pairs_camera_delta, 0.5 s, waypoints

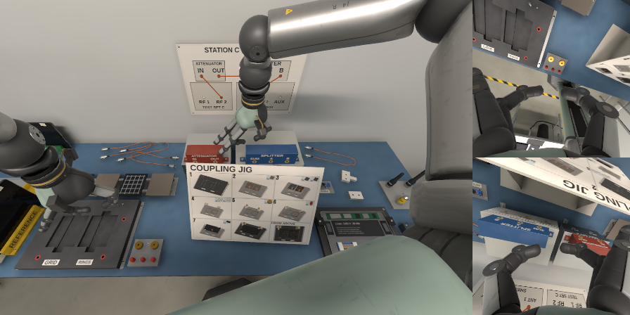R 42 -51 613, -1 64 77, -94 25 -22, 28, tips 0 -25 130, 23 102 129, 0 21 131, -23 102 129. L -343 127 467, 0 63 77, 96 -22 18, 25, tips 0 24 129, 23 -103 129, 0 -19 131, -23 -103 129. Base. Head -17 51. Camera 726, 0 -63 -78

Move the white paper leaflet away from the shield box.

R: position x=+3 y=+23 z=-22 rotation rx=-5.0 ry=-24.0 rz=-23.0 grip=+2 thumb thumb_x=+0 thumb_y=+1 thumb_z=+0 index index_x=+0 index_y=+0 index_z=+0 middle middle_x=+0 middle_y=+3 middle_z=+0 ring ring_x=+0 ring_y=+0 ring_z=+0 | L: position x=+0 y=+0 z=+0 rotation rx=+0.1 ry=-0.1 rz=+0.0 grip=-6 thumb thumb_x=+0 thumb_y=-3 thumb_z=-1 index index_x=+0 index_y=+1 index_z=+1 middle middle_x=+0 middle_y=+3 middle_z=-1 ring ring_x=+0 ring_y=+1 ring_z=+1
